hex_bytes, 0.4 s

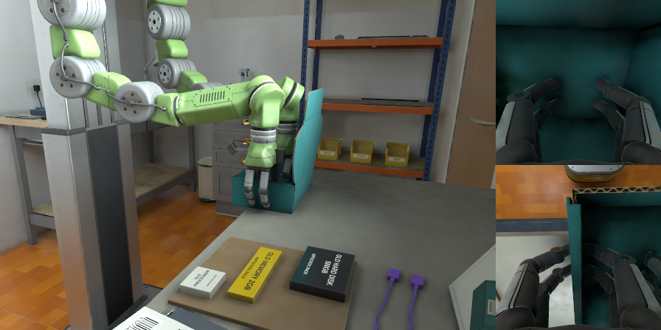R 36 316 814, -1 100 0, 36 0 93, 11, tips 19 -14 145, 18 13 144, -18 14 144, -18 -13 145. L 107 321 949, 1 100 -1, 36 0 93, 50, tips 18 33 147, 18 -33 146, -18 -33 146, -18 33 146. Base. Camera 1189, 0 27 96, 100 -1 0

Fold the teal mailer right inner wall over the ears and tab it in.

7FA800804800800800EDA8008008008007F080880080280C8008008007C77EF76F8177ED80D870800800800800800800800800800800800800800800800
